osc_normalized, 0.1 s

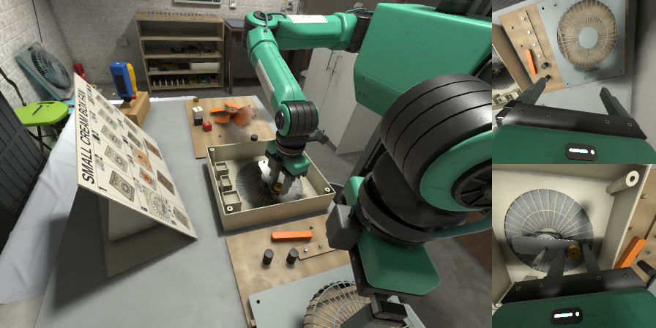R 568 74 855, 0 0 -100, -9 100 0, 35. L 687 351 1015, 0 1 -100, 57 82 1, 110. Base. Camera 874 393 1302, -39 -64 -66, -89 45 8

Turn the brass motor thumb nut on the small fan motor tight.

[0.000, 0.000, 0.000, 0.001, 0.001, 0.338, 0.36, 0.000, 0.000, 0.000, 0.000, 0.000, 0.000, -1.00, 0.000, 0.000, 0.000]
